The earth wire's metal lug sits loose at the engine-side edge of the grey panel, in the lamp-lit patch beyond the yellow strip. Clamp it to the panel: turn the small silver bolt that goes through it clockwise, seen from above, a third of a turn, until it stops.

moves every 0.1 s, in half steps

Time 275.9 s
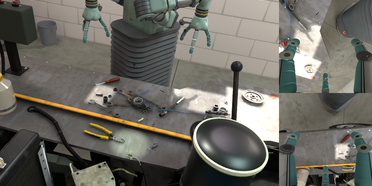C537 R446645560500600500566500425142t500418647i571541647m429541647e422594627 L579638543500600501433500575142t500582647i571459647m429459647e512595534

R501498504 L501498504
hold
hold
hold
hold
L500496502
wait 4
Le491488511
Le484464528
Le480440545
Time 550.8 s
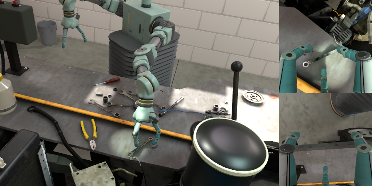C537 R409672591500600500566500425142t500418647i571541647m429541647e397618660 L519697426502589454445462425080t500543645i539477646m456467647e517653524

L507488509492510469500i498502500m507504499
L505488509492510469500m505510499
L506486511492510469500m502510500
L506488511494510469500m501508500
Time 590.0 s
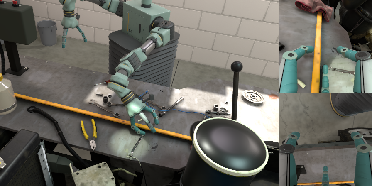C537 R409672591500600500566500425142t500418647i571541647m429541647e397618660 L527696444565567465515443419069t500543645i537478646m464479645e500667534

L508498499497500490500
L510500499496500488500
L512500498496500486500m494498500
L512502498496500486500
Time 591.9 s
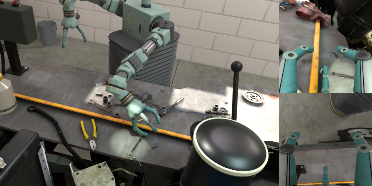C537 R409672591500600500566500425142t500418647i571541647m429541647e397618660 L529694442572558463509439421072t500543645i537478646m461477646e502668533

L497482508501498504500m501497500
L486484514501498506500m501500500
L470492520501498506500m502503500
L465500525m502504500
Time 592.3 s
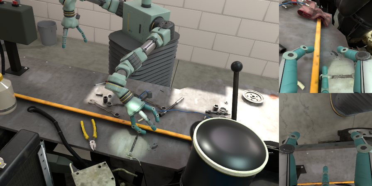C537 R409672591500600500566500425142t500418647i571541647m429541647e397618660 L527693444570561464512440421072t500543645i537478646m462476646e501667533

L469508522
L480514517500498502500
L491516509
L499516506
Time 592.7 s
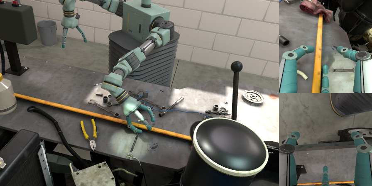C537 R409672591500600500566500425142t500418647i571541647m429541647e397618661 L523695446570562465513440421070t500543645i537478646m463478646e499668535

L504512503500500500500
L510508501
L512504498m496497500
L512502498500502498500m495495501
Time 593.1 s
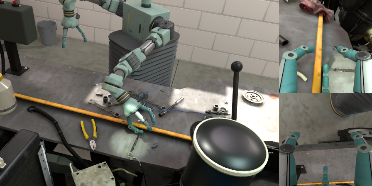C537 R409672591500600500566500425142t500418647i571541647m429541647e397618661 L524696446570562465513440421066t500543645i537478646m467482645e499668535

L510502501m494495501
Lm493494501
Lm492493501
hold
Lm492492501
L502504502m492492501
Lm491491501
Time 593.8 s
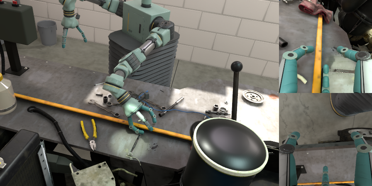C537 R409672591500600500566500425142t500418647i571541647m429541647e397618660 L525696445570561464512440421068t500543645i537478646m465481645e499669535

hold
Lm490490501
L503504504
L503500504m489490502
L503498504m489489502
L503496504
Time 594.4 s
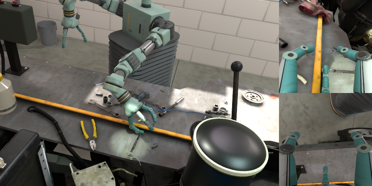C537 R409672591500600500566500425142t500418647i571541647m429541647e397618660 L525695445570561464512440421069t500543645i537478646m463479646e499669535

L501494504m490490501
L500492502
L499488504
L495486505
